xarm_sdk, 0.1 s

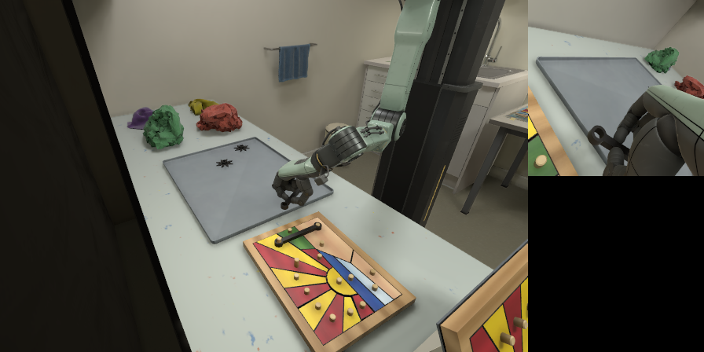R 535 19 64, 2 -8 -100, 38 -92 8, 0, tips 22 42 128, 24 68 130, 8 54 76, -13 51 68. Base. Camera 940 547 566, -44 -73 -53, -85 52 -2
arm.set_servo_cartesian([534.7, 18.9, 63.9, 175.4, 0.5, 22.6])
arm.set_gripper_position(1)
arm.move_thumb(22.0, 41.8, 128.0)
arm.move_index(24.5, 68.1, 130.2)
arm.move_middle(8.0, 53.8, 76.2)
arm.move_ring(-13.4, 50.7, 67.8)
base.move(0.0, 0.0, 0.0)

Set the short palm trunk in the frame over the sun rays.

arm.set_servo_cartesian([555.8, 66.4, 63.4, 176.1, 0.7, 18.6])
arm.set_gripper_position(4)
arm.move_thumb(23.1, 49.0, 124.2)
arm.move_index(25.5, 60.8, 126.2)
arm.move_middle(8.0, 53.4, 76.4)
arm.move_ring(-13.3, 50.4, 68.0)
